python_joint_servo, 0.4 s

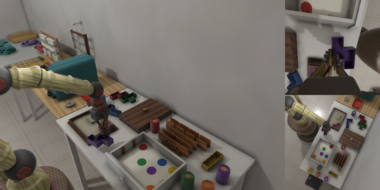R joints 5 -24 50 98 0 55 81, 445 -37 92, 1 -1 -100, -100 -7 -1, 2. Torso joints 31. Base. Camera -39 -839 880, 60 60 -52, 68 -73 -6
arm.servo_j([0.085, -0.420, 0.880, 1.706, -0.009, 0.959, 1.420])
arm.gripper.move(0.002)
torso.move(0.031)
base.move(0.000, 0.000, 0.000)

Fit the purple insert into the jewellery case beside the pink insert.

arm.servo_j([-0.006, -0.409, 0.865, 1.698, 0.000, 0.980, 1.182])
arm.gripper.move(0.000)
